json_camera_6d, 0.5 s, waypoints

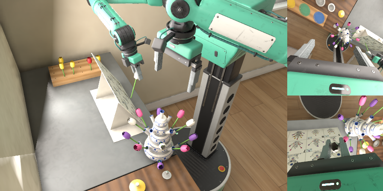R -24 -90 1203, 27 79 54, 52 36 -78, 23. L 83 -53 702, -3 73 69, -68 -52 52, 110. Base. Camera 1862, 2 -73 -69
{"right": {"position": [-0.024, -0.090, 1.203], "rotation": [0.813, -0.492, 0.311, 0.515, 0.358, -0.779], "gripper": 0.023}, "left": {"position": [0.083, -0.053, 0.702], "rotation": [-0.735, 0.452, -0.506, -0.678, -0.519, 0.520], "gripper": 0.110}, "base": [0.000, 0.000, 0.000]}

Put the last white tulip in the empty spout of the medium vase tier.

{"right": {"position": [0.083, -0.019, 1.205], "rotation": [0.554, -0.594, 0.584, 0.761, 0.077, -0.644], "gripper": 0.022}, "left": {"position": [0.084, -0.052, 0.702], "rotation": [-0.735, 0.451, -0.507, -0.678, -0.520, 0.520], "gripper": 0.110}, "base": [0.000, 0.000, 0.000]}
